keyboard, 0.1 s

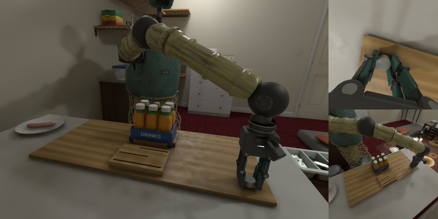R 254 331 397, 0 100 0, -97 0 24, 32. Camera 373, 1 32 95, 100 -3 0

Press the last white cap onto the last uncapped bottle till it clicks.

> a10 r17 w9 x31
